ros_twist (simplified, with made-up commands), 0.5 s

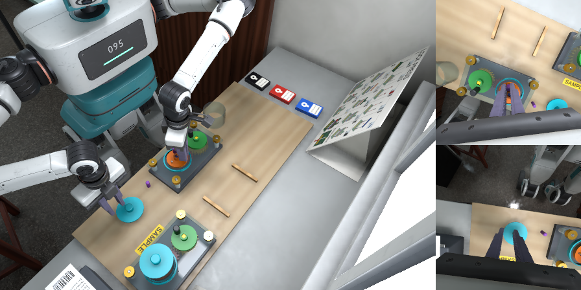R 359 -255 74, 0 0 -100, -9 100 0, 26. L 387 -10 93, 0 0 -100, 57 -82 0, 10. Base. Camera 820 -324 909, -38 42 -82, 73 68 0

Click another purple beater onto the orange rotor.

right_twist: {linear: {x: 0.000, y: 0.000, z: 0.000}, angular: {x: 0.00, y: 0.00, z: 0.00}}
right_gripper: {position: 0.026}
left_twist: {linear: {x: 0.000, y: 0.000, z: -0.008}, angular: {x: 0.00, y: -0.02, z: 0.00}}
left_gripper: {position: 0.022}
cmd_vel: {linear: {x: 0.000, y: 0.000}, angular: {z: 0.000}}
